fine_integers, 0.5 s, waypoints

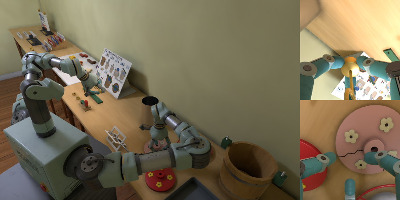R 436 -234 72, 0 0 -100, 98 -17 0, 49, tips 0 -33 147, 28 16 146, -28 16 146. L 454 193 259, 58 -3 -82, -73 44 -53, 23, tips 0 20 146, 16 -9 146, -17 -10 146. Base. Camera -204 -610 869, 69 47 -56, 58 -82 2
43612,-23381,7231,24057,20177,78,4884,0,-3264,14670,2795,1606,14606,-2804,1619,14617,45431,19266,25887,-13696,22068,-4694,2255,0,1958,14631,1619,-910,14606,-1719,-957,14592,0,0,0

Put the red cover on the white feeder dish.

32900,-32027,7665,24777,19321,24,4909,0,-3264,14686,2895,1607,14706,-2827,1651,14615,45385,19165,25938,-13694,22065,-4680,786,0,1609,14482,1080,-734,14372,-1172,-767,14395,-10,-17,1
